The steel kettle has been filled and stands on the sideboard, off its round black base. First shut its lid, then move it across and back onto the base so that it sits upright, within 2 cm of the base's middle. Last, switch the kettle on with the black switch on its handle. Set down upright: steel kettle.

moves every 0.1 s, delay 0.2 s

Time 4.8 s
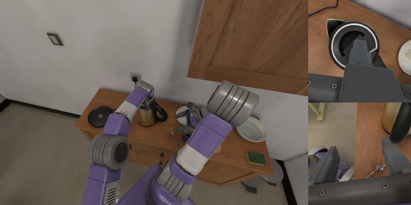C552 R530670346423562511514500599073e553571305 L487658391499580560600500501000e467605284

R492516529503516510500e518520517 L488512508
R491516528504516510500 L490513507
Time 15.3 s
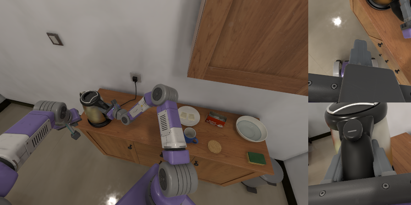C552 R414681382414517549550500587037e514615348 L407643328479592533585500553000e431568238

R501497499
hold
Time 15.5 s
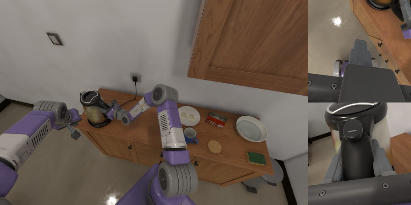C552 R414681382414517549550500587037e514615348 L407643328479592533585500553000e431568238

R500497500
hold
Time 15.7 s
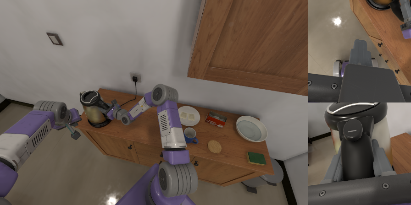C552 R414681382414516549550500587037e514615347 L407643328479592533585500553000e431568238

R499500500500500500540 L501500501
R500500500500500500540 L502502507
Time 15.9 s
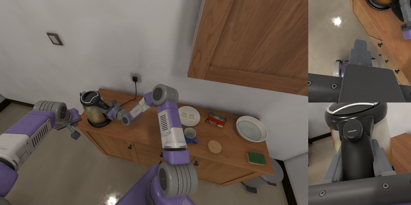C552 R414681382414517549550500587037e514615348 L407643328479592533585500553000e431568238

R501500499500500501540 L505505515
R502500499501500502540 L509509525
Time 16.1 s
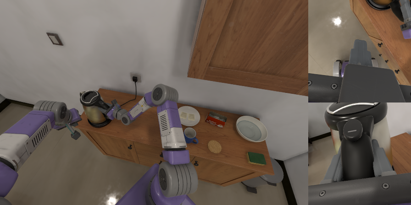C552 R414681382415518549550500587037e513614347 L407643330479592533585500553000e431568239

R501500499501500501540 L512511533
R501502500500500500540 L513512539
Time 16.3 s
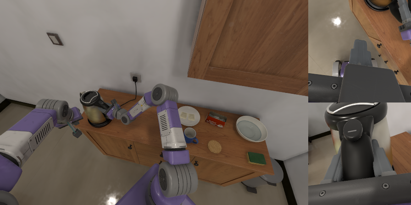C552 R414680382415518549550500587046e514614347 L408644333479592533585500553000e432570244

R502502500500500500527 L512513541
R508505496 L513514542
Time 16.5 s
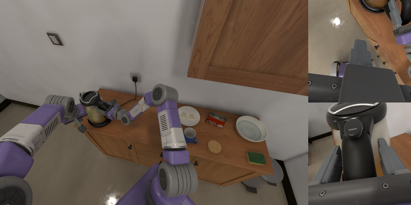C552 R414680382415517549550500587077e513614347 L412648343479592533585500553000e433574252

R515508491500500501500 L514514541
R525508485501500504500 L513514540
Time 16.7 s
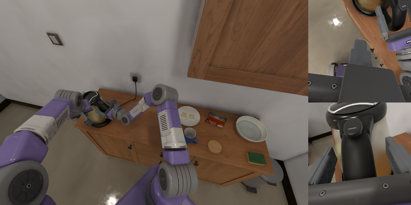C552 R415681381415517549550500587094e514614348 L414651352479592533585500553000e434580260

R534507481503500506500 L511514538
R539507478504500506500 L509515534
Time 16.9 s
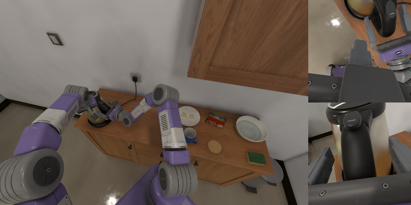C552 R418682380414516549550500587094e517615348 L416653358479592533585500553000e436586268

R540506476504500507500 L507515529
R539505476504500507500 L504515523
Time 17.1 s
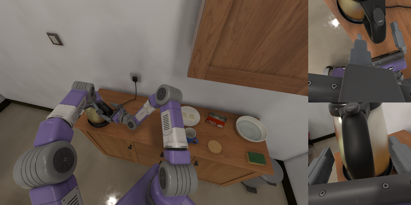C552 R427684375414511550550500587094e522617349 L419656366479592533585500553000e439594274

R536505479503500506500e527515502 L503513518
R528504484503500505500e521514501 L502510513
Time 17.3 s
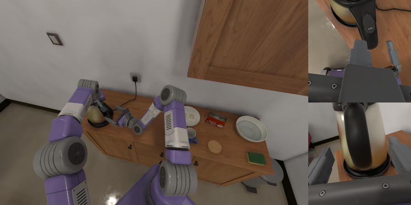C552 R437685369414504550550500587094e527620349 L420660373479592533585500553000e440601279

R519503489 L501507509
R509502494501499502500 L500504505
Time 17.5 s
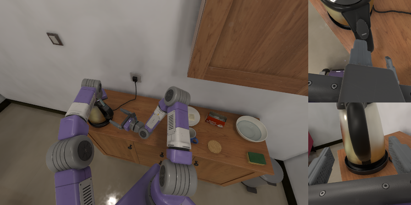C552 R444686365414500550550500586094e532623350 L421662376479592533585500553000e441606282

hold
hold
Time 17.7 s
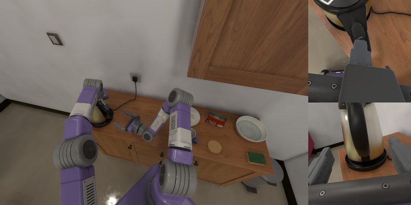C552 R446687364413498550550500587094e533624350 L421663377479592533585500553000e442608283

hold
hold
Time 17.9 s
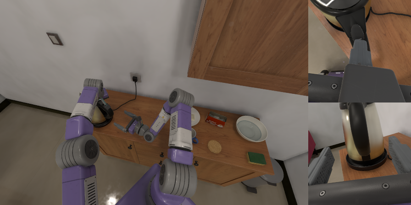C552 R446687364413498550550500587094e534624350 L421663377479592533585500553000e442609283

hold
R499500499
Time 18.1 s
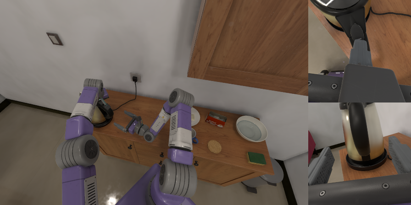C552 R446687364413498550550500587094e534624350 L421663377479592533585500553000e442609283

hold
hold
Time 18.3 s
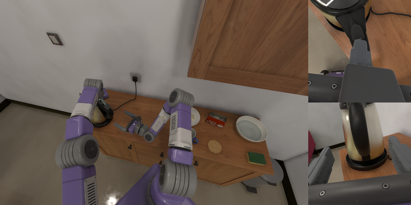C552 R446687364413498550550500587094e533624350 L421663377479592533585500553000e442609283

L499501501
L499506501
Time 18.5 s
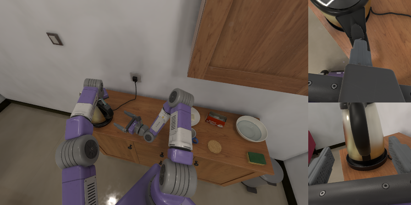C552 R446687364413498549549500587094e533624350 L421663377479592533585500553000e442609283

L498511501
L498514502
